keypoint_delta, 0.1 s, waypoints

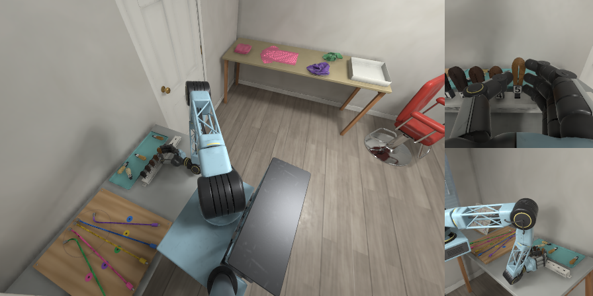R -413 895 581, -93 -3 37, 37 6 93, 20, tips 0 -24 176, 30 20 178, 0 20 178, -30 19 178. Base. Camera 968, 0 82 57, 100 0 0

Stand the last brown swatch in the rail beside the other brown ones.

R500502499506502514495500488t500505498i500498500m500496499r500498500 B500500500
